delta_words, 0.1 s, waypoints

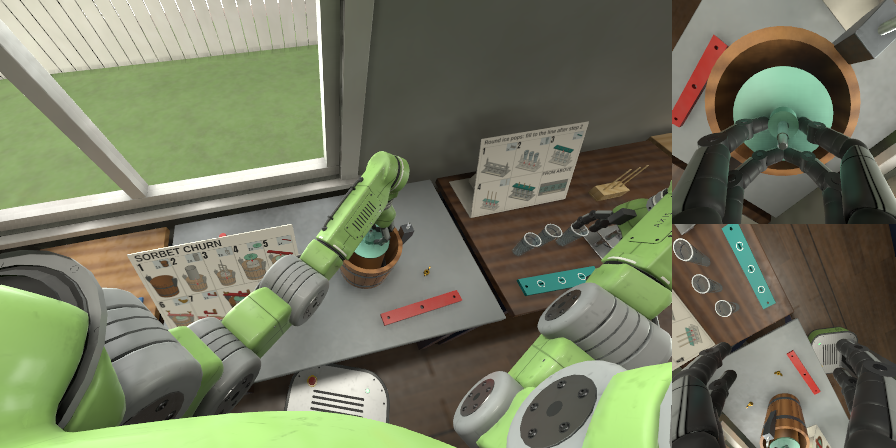R 558 524 263, 0 100 0, -24 0 -97, 118, tips 18 -67 147, 18 67 147, -18 67 147, -18 -66 147. L 107 681 405, -1 100 0, -81 -1 58, 28, tips 19 20 147, 18 -23 147, -18 -6 142, -18 7 142. Base. Head 9 57. Camera 880, 0 84 54, 100 0 0

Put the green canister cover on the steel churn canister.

R right 0 tipaway 0 open 1t501499500i500500500m500500500r500500500 L right 2 up 52 near 2 cw 1 open 6t499503500i500497500m500496500r500504500 B500500500 E497500
